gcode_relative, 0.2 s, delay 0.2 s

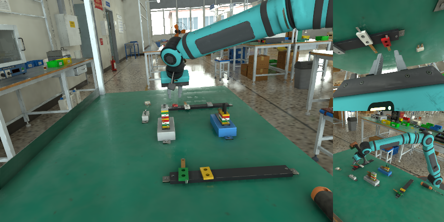R 855 -516 62, 12 -52 -85, 97 22 0, 32. Base. Camera 714 396 314, 18 -93 -33, -98 -17 -6

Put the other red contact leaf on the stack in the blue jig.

G91 G1 X-0.3 Y0.8 Z0.9
